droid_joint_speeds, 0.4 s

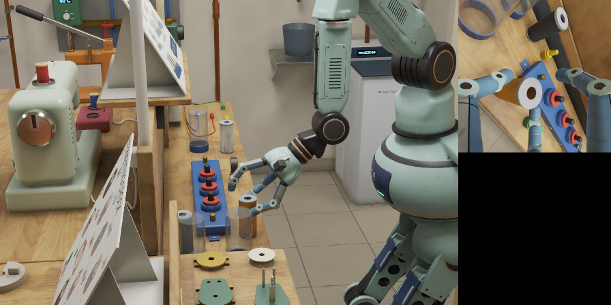R joints -34 35 136 33 -49 53, 446 203 67, 77 6 -64, 39 -83 39, 65, tips 0 -41 147, 35 20 147, -35 21 146. Torso joints 291. Base. Camera 603 1614 747, -8 -93 -37, -100 9 -2

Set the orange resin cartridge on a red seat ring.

[0.00, 0.00, 0.00, 0.00, 0.00, 0.00, 0.71, 0.000, 0.033, 0.000, -0.026, -0.015, 0.000, 0.026, -0.016, 0.000, 0.000, 0.000, 0.000, 0.000]
